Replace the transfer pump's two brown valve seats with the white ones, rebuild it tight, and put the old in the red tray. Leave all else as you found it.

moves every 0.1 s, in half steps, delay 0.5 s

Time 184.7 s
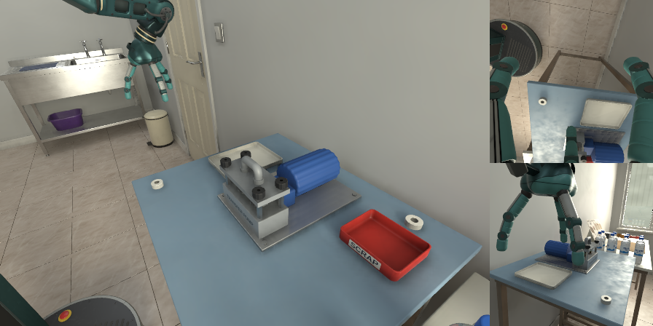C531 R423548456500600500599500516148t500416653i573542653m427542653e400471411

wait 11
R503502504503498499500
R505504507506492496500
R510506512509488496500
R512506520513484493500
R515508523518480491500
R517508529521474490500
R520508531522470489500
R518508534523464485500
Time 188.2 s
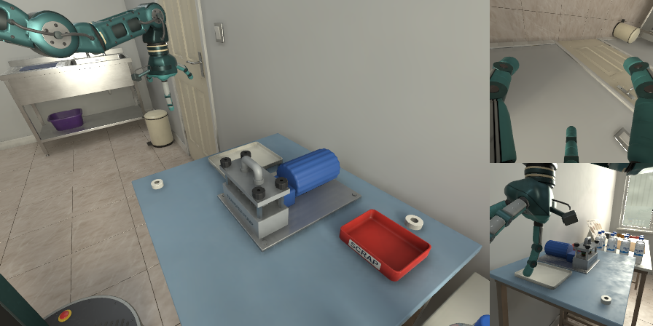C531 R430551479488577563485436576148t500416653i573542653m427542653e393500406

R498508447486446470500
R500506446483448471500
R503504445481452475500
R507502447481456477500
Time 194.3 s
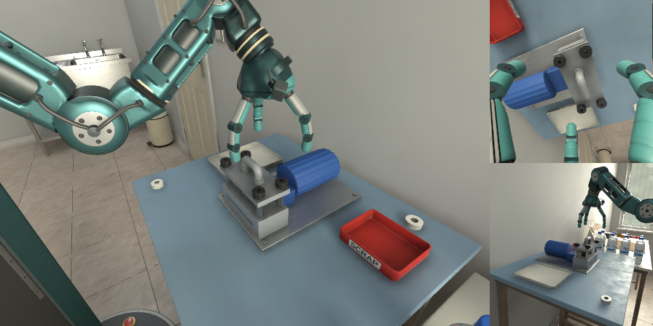C531 R507549359500600500406500534130t500427653i564537653m436537653e441527343

R455526491500486500500t500497500i499499500m501499500
R457528492500486500500t500500499i501501499m499501499
R459530492502488501500t500500499
R465536493501490503500
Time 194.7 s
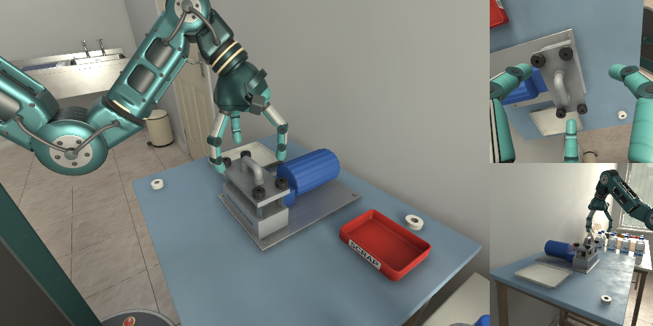C531 R497554357500600500403500523113t500434653i556532653m444532653e433534339

R474540494499492502500
R486540497500494500500
R495534497
R498520490
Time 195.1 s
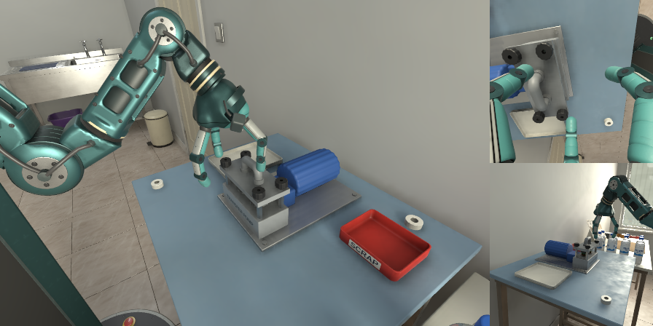C531 R488560355501600500401501513107t500436653i553530653m447530653e423540335

R498506486
R498500490
hold
hold
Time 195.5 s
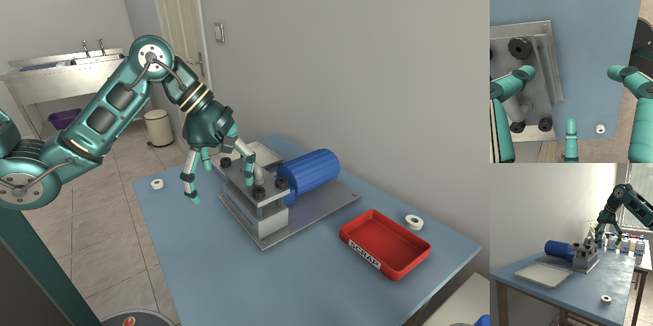C531 R483569354500600500400500507108t500437652i554531652m446531652e414544331

R500500500
R501500498
R501500494
R503500490
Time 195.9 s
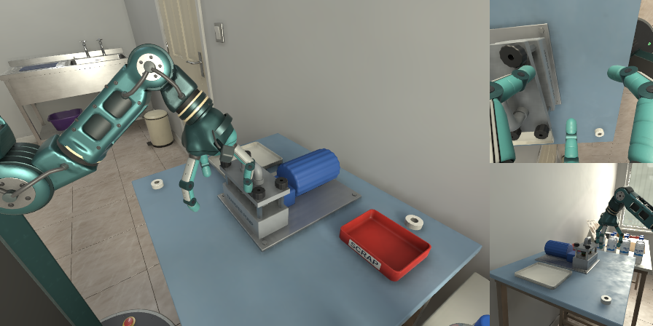C531 R482570352500600500400500507108t500437652i554531652m446531652e412544330

R503500490
R503500490
R502500487
R504500488
R504500488
R506500488
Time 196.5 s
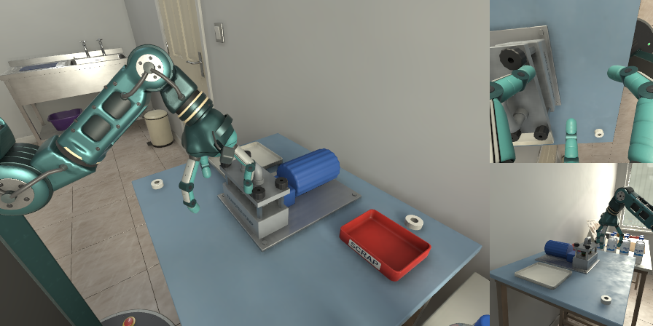C531 R483570351500600500400500508108t500437652i554531652m446531652e412544329

R506500488t500497500
R507500490t500496500
R510500494t500495499
R512500495t500494499
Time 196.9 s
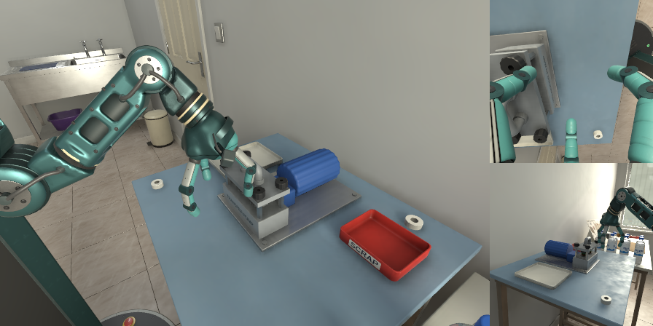C531 R483570349500600500400500507107t500440653i554531652m446531652e412545328

R514500494t500493499
R515498497t500492500
R515498501t500492500
R516500504t500492500
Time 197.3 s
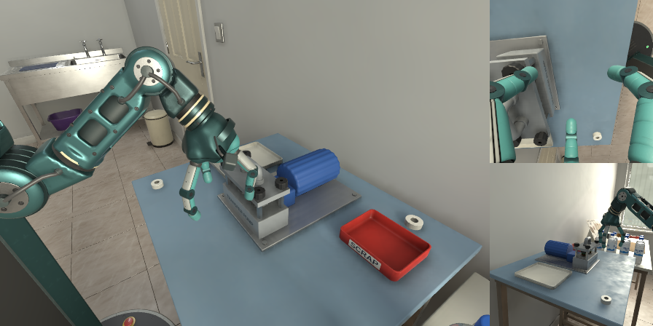C531 R484570346500600500400500507106t500441653i554531652m446531652e412545328

R516500504t500493499
R514500507
R512500511
R510500512t500499500
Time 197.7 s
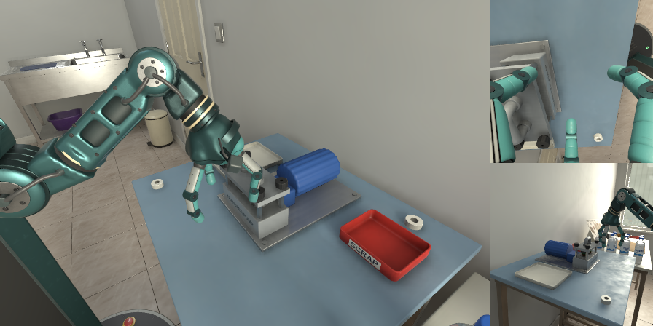C531 R486570345500600500400500508106t500440652i554531652m446531652e414544328

R507500508t500501501
R504500506t500503501
Rt500504501
Rt500505500
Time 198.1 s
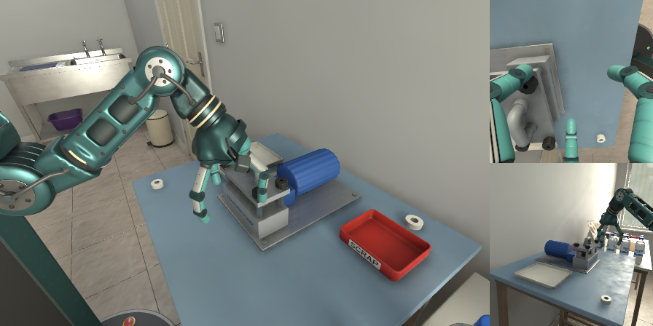C531 R489570345500600500400500508111t500433652i554531652m446531652e416543328

Rt500506500
Rt500506500
R500500513t500506500
R501500530t500507501
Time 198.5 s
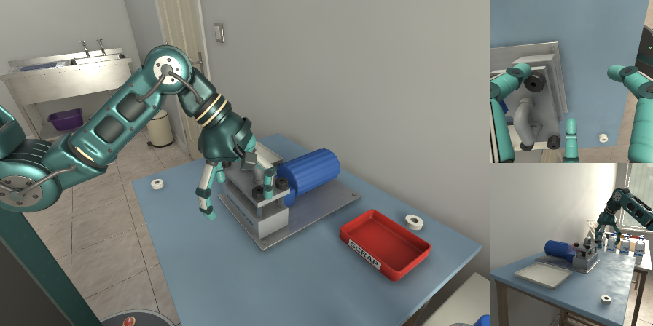C531 R491570347500600500400500508112t500432652i554531652m446531652e418543329

R489500535
R471500530t500509501
R460500513t500510501
R455500491t500512500
R466500469
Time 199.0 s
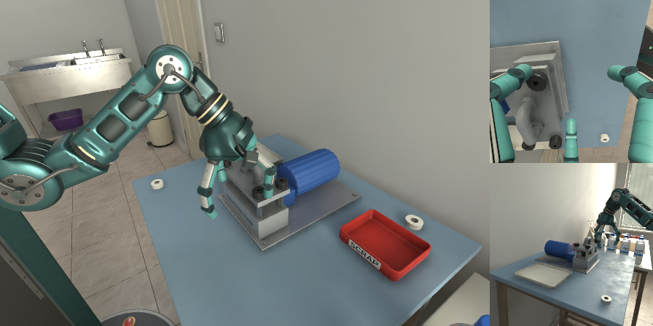C531 R491570348500600500400500508111t500434652i554531652m446531652e418543329

R486500457t500504500
R508502462t500496500
R528502476t500494500
R537500494
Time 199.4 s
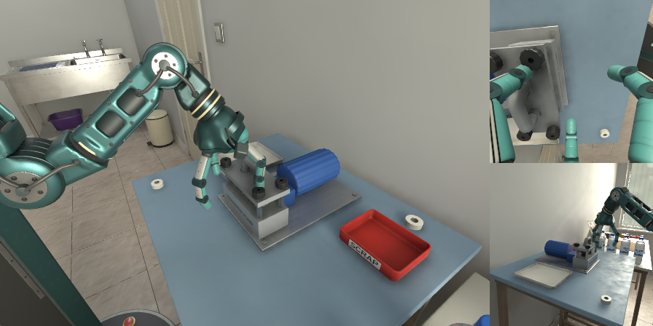C531 R486570354500600500400500507108t500437653i554531652m446531652e416543331

R537498510t500496500
R528498528t500494500
R516498544t500493500
R494500546t500497500
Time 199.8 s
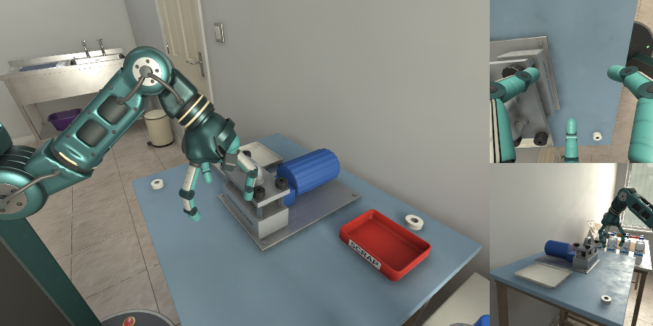C531 R485570346500600500400500507105t500442653i554531652m446531652e412545328

R472500537t500502500
R459500515t500504500
R455500491t500507500
R466500469t500509501
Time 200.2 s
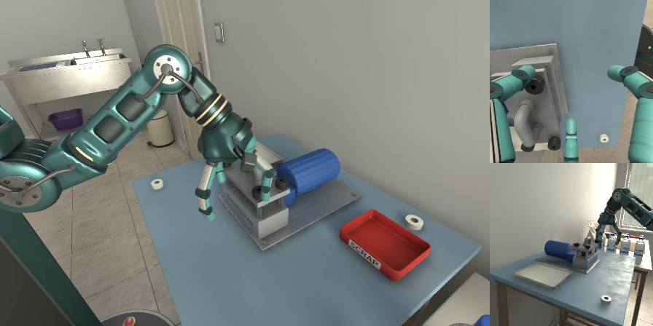C531 R491570347500600500400500509110t500435652i554531652m446531652e418543329

R485500454t500508501
R508502453
R527500469t500499500
R536500491
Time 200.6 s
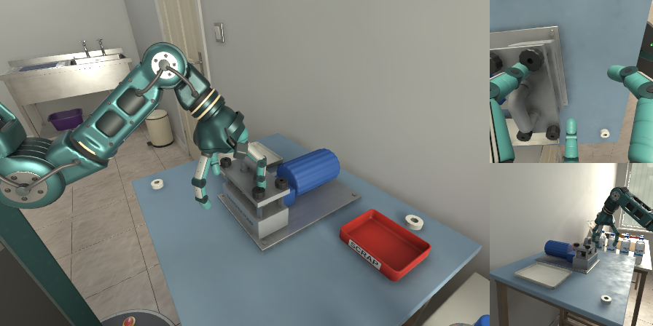C531 R487570354500600500400500507113t500431652i554531652m446531652e416543331

R536500514t500497500
R526500529
R512500542t500496499
R490500542
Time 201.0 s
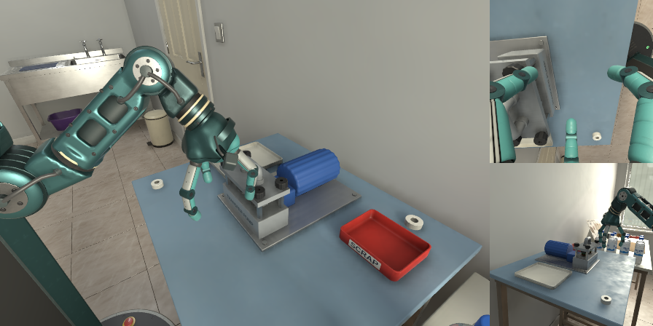C531 R485570345500600500400500507106t500441653i554531652m446531652e412544328

R470500536
R459500515t500505501
R455500491t500508501
R465500471t500510501
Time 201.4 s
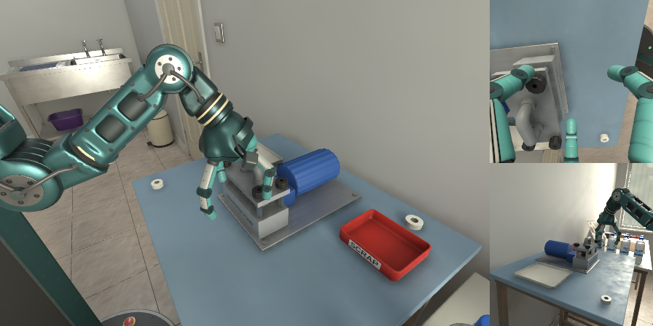C531 R492570347500600500400500509110t500435653i554531652m446531652e418543329

R483502455t500509501
R505502451
R526500466t500499500
R536500491t500497500
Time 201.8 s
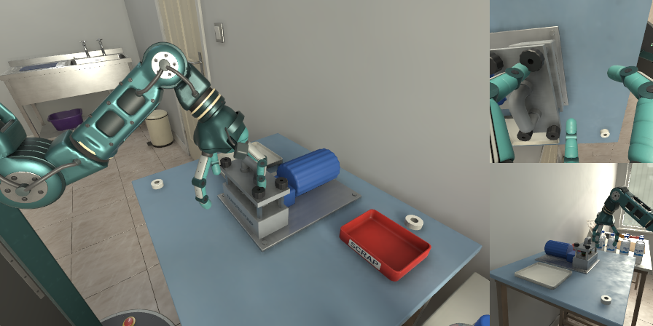C531 R487570354501600501400500507113t500431652i554531652m446531652e416543331

R536500514t500496500
R525500531
R512500542t500496500
R492500543
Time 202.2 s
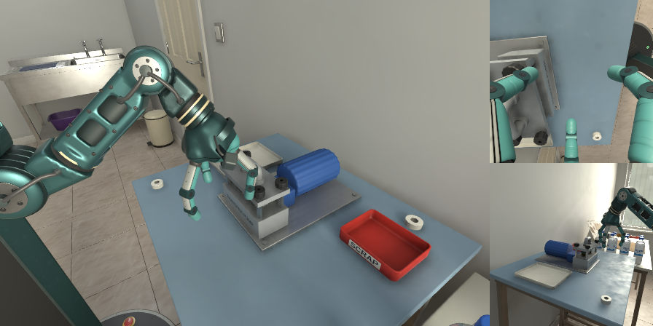C531 R485570345500600501400500507106t500442653i554531652m446531652e412544328

R471500535t500503500
R459500515t500505500
R454500492t500508500
R464500470t500510500
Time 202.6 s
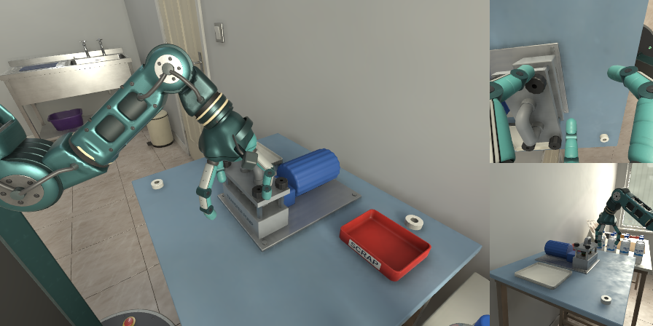C531 R492570347500600500400500509110t500435652i554531652m446531652e418543329

R481500454t500509500
R507502452
R528502467t500499501
R535502493t500497501
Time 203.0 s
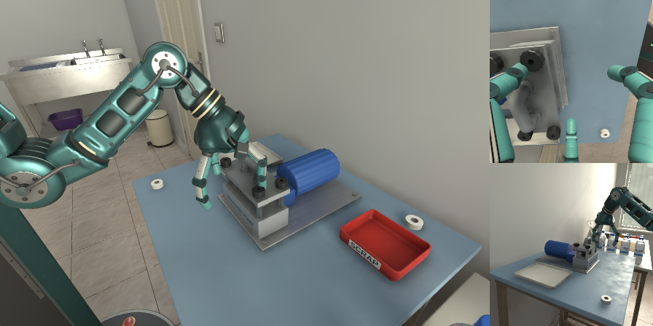C531 R487570354500600501400500507113t500431652i554531652m446531652e416543331

R536500514t500497500
R526498529t500496500
R511498544
R491500545
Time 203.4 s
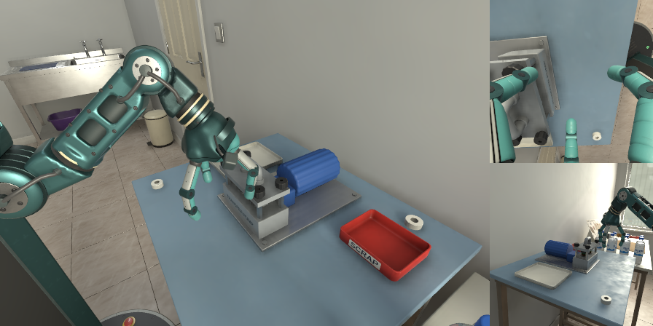C531 R485570345500600501400500507106t500441652i554531652m446531652e413544328

R471502535
R456500516t500505500
R450500497t500507500
R462500487t500509501
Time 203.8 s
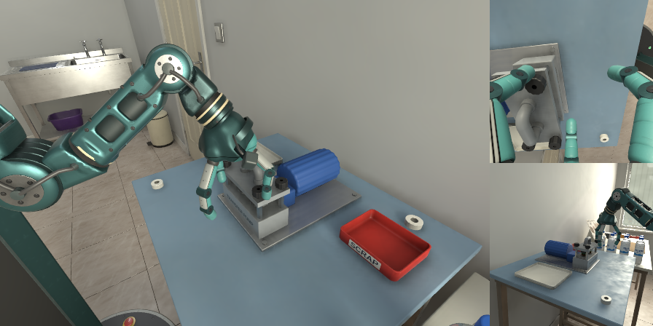C531 R492570347500600500400500509110t500435652i554531652m446531652e418543329

Rt500507501
Rt500502500
R502502501t500499500
Rt500497500
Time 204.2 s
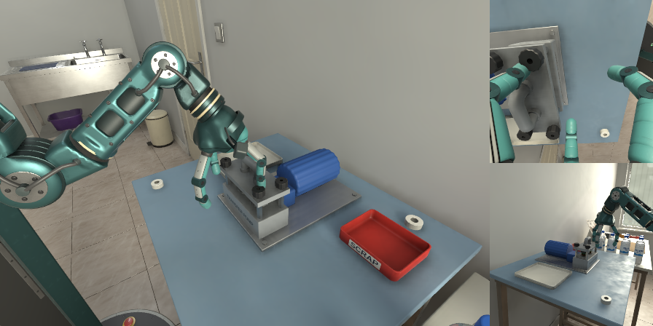C531 R486570354500600500400500507112t500432652i554531652m446531652e416543331

hold
R497498501
hold
R500500500
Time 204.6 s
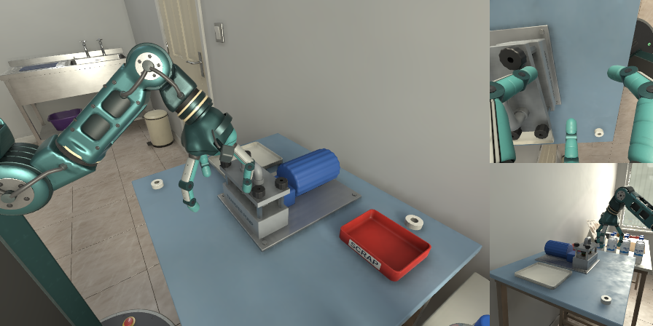C531 R483570352500600500400500507107t500440653i554531652m446531652e413544330

hold
hold
hold
R500500482
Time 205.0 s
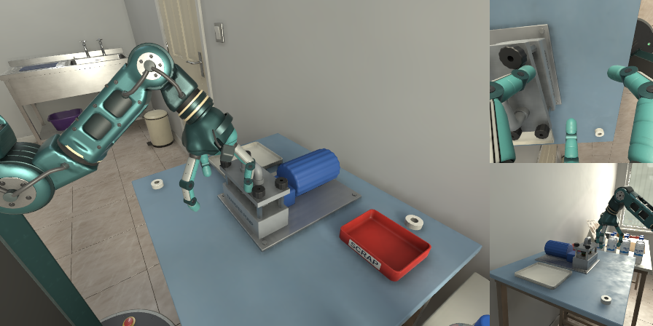C531 R483570352500600500400500507108t500438653i554531652m446531652e413544330

R505500464
R515500463
R527498473
R534498490
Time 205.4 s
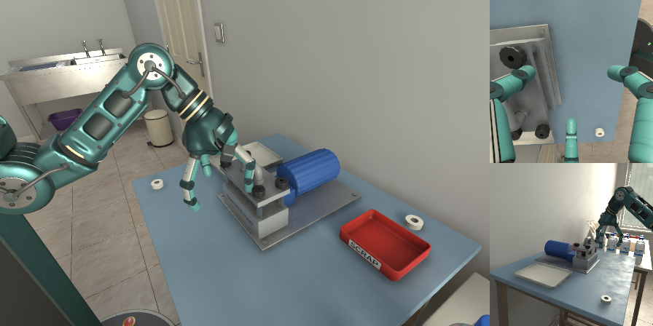C531 R483570352500600500400500507108t500438653i554531652m446531652e413544330

R538500508t500495499
R532500525t500493499
R520500540
R499500547t500496500
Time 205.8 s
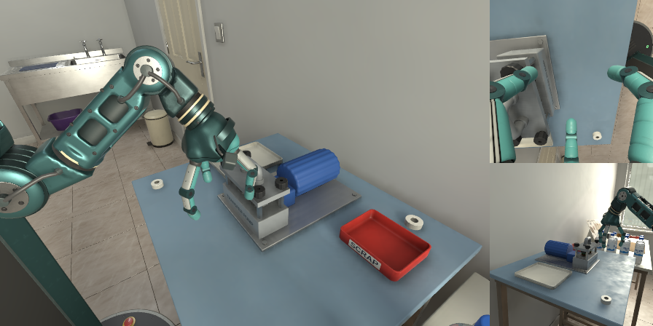C531 R484570346500600500400500507106t500441653i554531652m446531652e412544328

R478500538t500501500
R463500519t500503500
R460500500t500506500
R465500480t500508501
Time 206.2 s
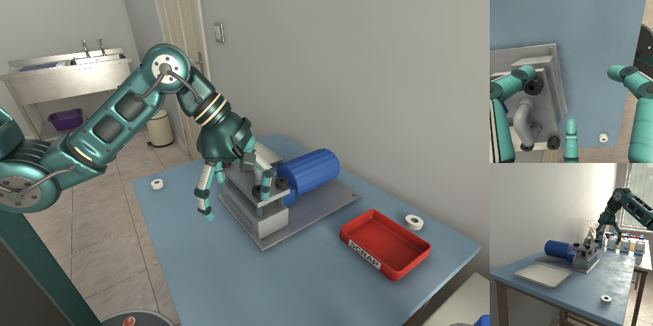C531 R491570347500600500400500509110t500435652i554531652m446531652e418543329

R477500466t500508501
R496500455t500505501
R513500462t500501500
R527500478t500499500
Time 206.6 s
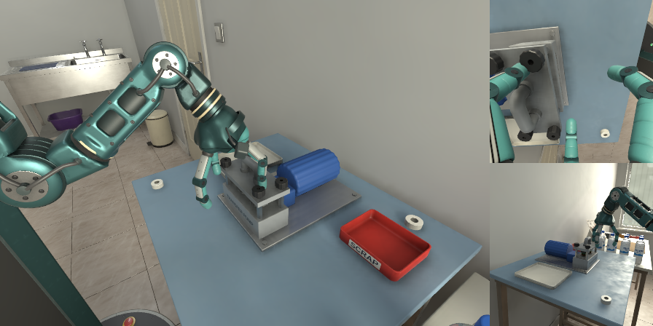C531 R487570354500600500400500507113t500430651i554531652m446531652e417543331

R534500495t500498500
R534500513t500497500
R527500527t500497500
R509500539t500499500
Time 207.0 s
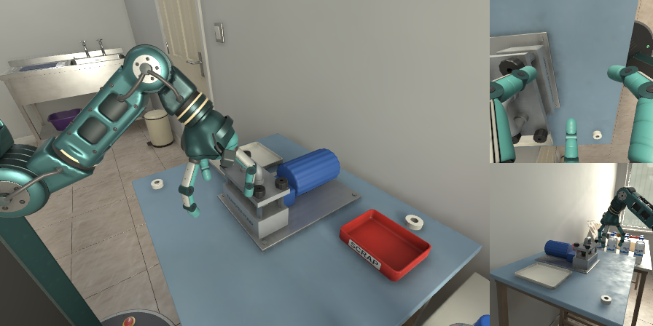C531 R484570347500600500400500507107t500440653i554531652m446531652e412544328

R492500538
R475502528t500504500
R464502513
R467500508t500506501
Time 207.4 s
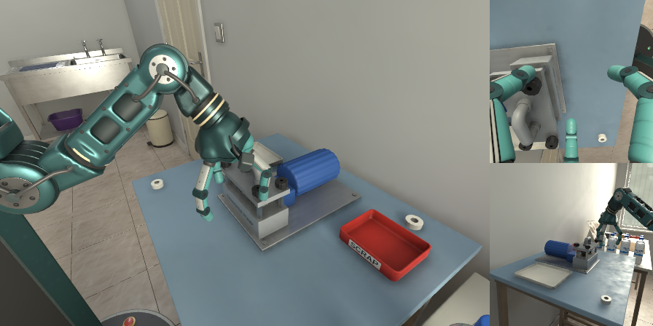C531 R491570346500600500400500508109t500436652i554531652m446531652e417543329

R478500507
R487500507
R492496507t500499500
R495484506
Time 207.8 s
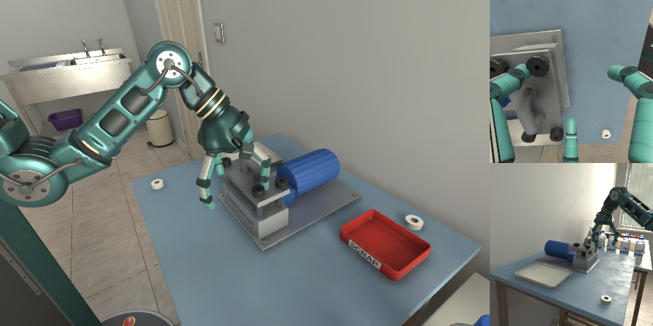C531 R489570353500600500400500507111t500434652i554531652m446531652e418542331

R498476504
R499482502
hold
hold
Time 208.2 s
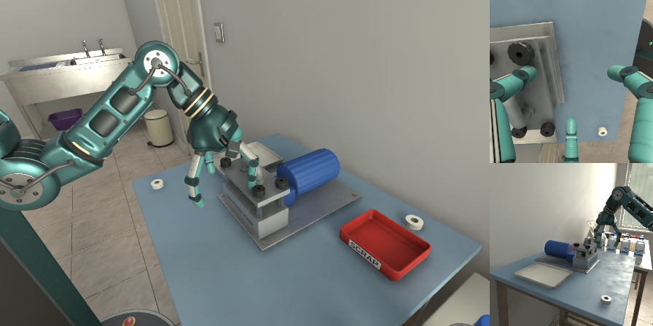C531 R484569354500600500400500507107t500439653i554531652m446531652e415544331

hold
R500500500
hold
hold
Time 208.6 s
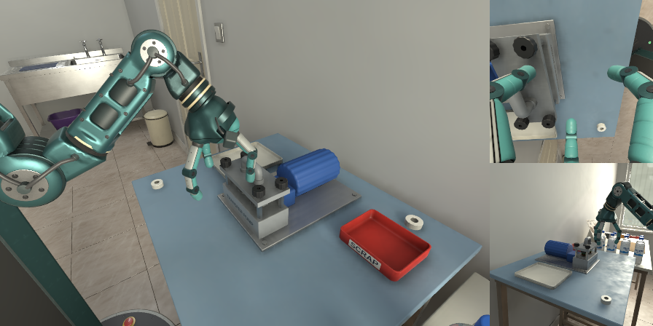C531 R484566355500600500400500507108t500438653i554531652m446531652e416543332

R501498498
hold
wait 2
R502484501500502500500
R504470505500506500500
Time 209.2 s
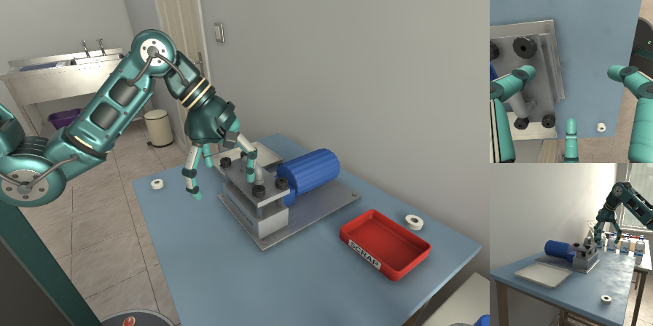C531 R484566355500600500400500507108t500438653i554531652m446531652e416543332

R515470514500516500500
R526480524500526500500
R531492527500530500500
R531500527500532500500
R531504527500534500500
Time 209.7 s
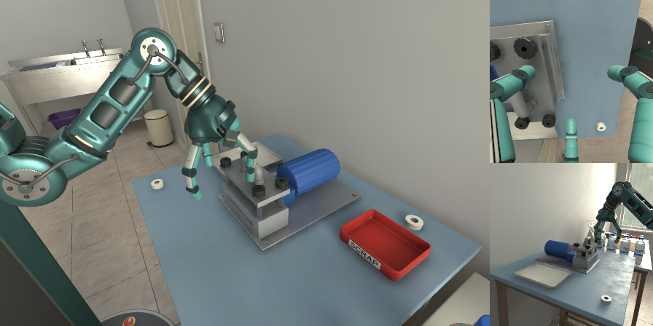C531 R484564355500600500400500508108t500438653i554531652m446531652e417543332

R530506529500532500500
R531506527500532500500
R531504527500532500500
R530506529500532500500
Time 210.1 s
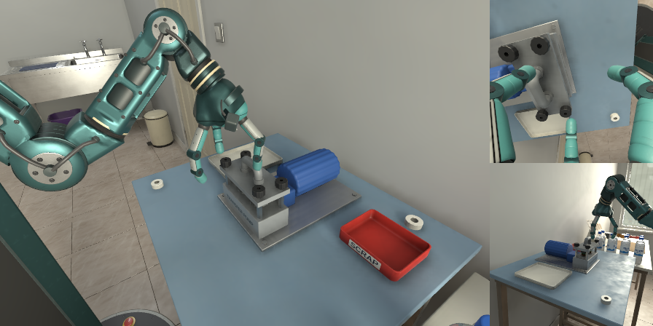C531 R489560359500600500403500525108t500438653i554531652m446531652e424539338

R530510529498532499500
R529520526499530497500
R527530523501526498500
R517534515502516501500
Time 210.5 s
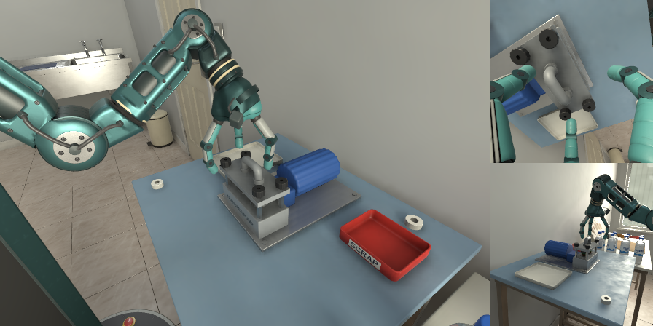C531 R496561365500600500413500548108t500438653i554531652m446531652e431534344

R506530505500506500500
R494520495
R488506489
R490500493
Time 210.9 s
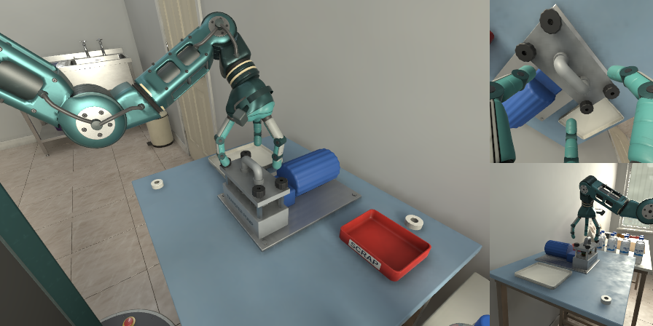C531 R503564372500600499427500568108t500438653i554531652m446531652e437527350

hold
R498500499
hold
hold
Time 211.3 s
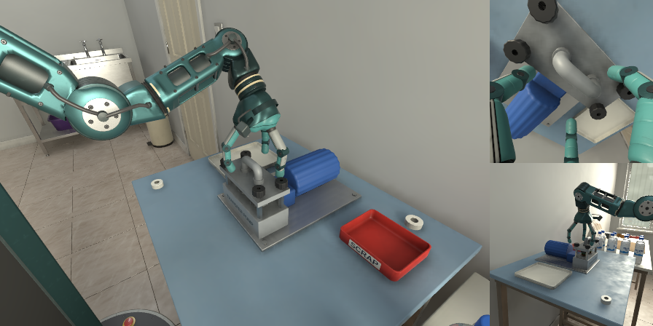C531 R504570373500600500432500573108t500438653i554531652m446531652e438526351

R489500483
R481500468
R489500461
R505500460
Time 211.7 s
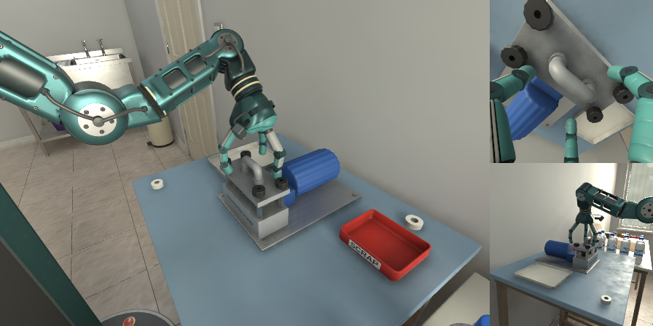C531 R503570372500600500432500573108t500438653i554531652m446531652e437527350

R524500470t500495499
R538500483
R542500506t500494499
R538498526t500495499
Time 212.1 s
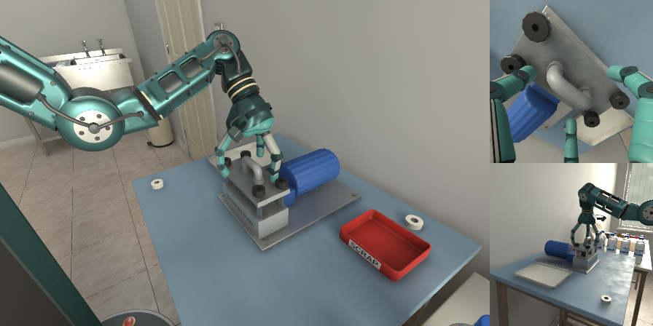C531 R501570369500600500432500573107t500440653i554531652m446531652e435530348

R518500540
R498500544t500501500
R476498533t500504501
R461498518t500507502
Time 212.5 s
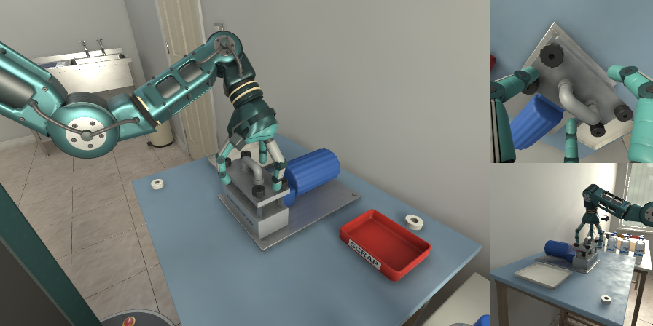C531 R503570362499600499433500574107t500440652i554531652m446531652e437530345

R455500495t500510502
R458500472499504502500t500509501
R474502455t500504500
R501498458
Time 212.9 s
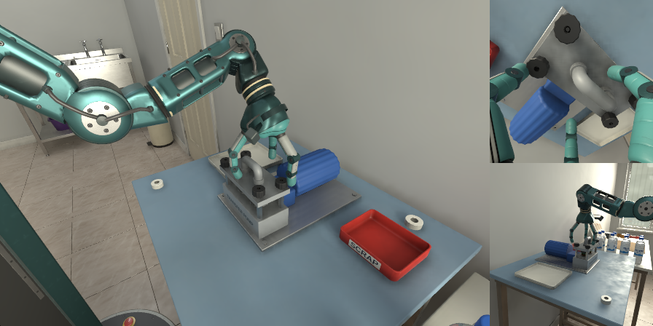C531 R508570369500600499432500573113t500430651i554531652m446531652e440526349

R524502470t500499500
R539504486t500497500
R541502508t500494500
R535500529t500494500
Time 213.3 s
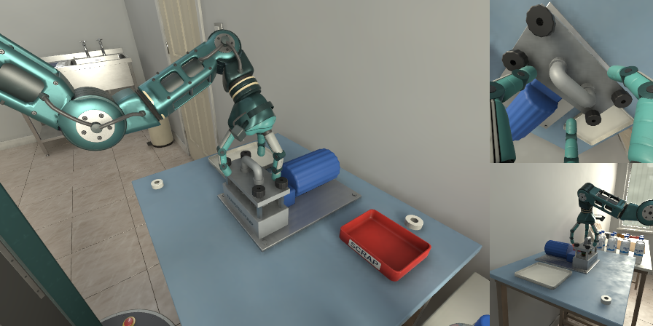C531 R501570370500600499431501572107t500440653i554531652m446531652e435530348

R518500540
R498498544
R476498537t500505500
R461500523t500508500
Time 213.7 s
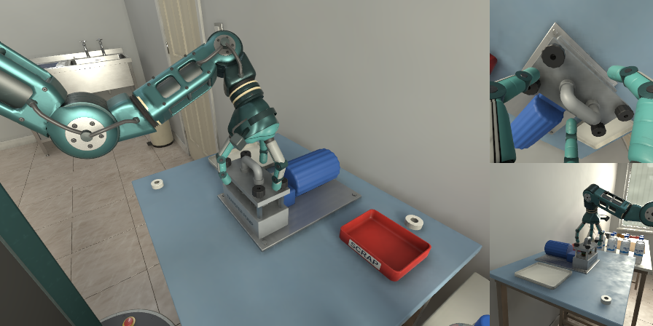C531 R504570362500600499433500574105t500443653i554531652m446531652e437530345

R453500499t500512501
R455500475t500512501
R471502456
R500498455t500500501
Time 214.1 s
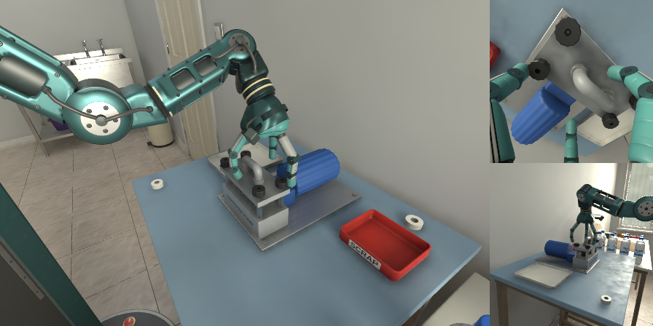C531 R509570368500600500433500574113t500430652i554531652m446531652e440526349

R524500470t500497500
R537504490t500496500
R537502510t500495499
R533498528
